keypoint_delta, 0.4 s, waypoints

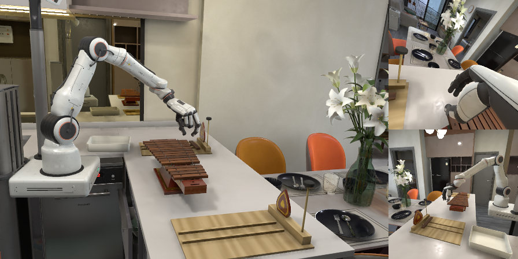R -8 423 1656, 16 99 4, 90 -13 -41, 33, tips 21 39 176, 34 94 178, 9 94 178, -14 57 94, -30 55 85. Base. Camera 589, 1 24 97, 100 -5 0

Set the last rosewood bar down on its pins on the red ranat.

R508549638517499487515491528t500500500i500500500m500500500r500500500l500500500 B500500500
